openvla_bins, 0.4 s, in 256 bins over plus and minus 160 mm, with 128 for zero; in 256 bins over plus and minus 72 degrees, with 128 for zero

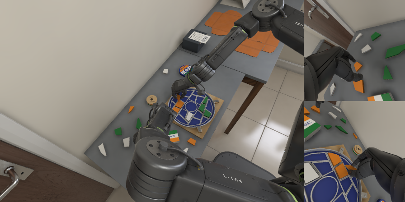R 131 -18 835, 11 55 83, -99 -4 16, 4, tips 13 27 104, 13 51 106, 5 37 61, -8 34 54, -18 33 49. L -34 174 724, 11 57 81, 93 -35 13, 27, tips 12 -12 105, 13 -66 106, 5 -37 63, -8 -34 55, -18 -32 50. Base. Camera 757, -9 -55 -83

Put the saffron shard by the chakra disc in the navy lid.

117 143 137 130 136 141 6 128 128 128 128 128 128 128 128 128 128 128 128 128 128 128 117 148 132 129 123 121 86 128 128 128 128 128 128 128 128 128 128 128 128 128 128 128 128 128 128
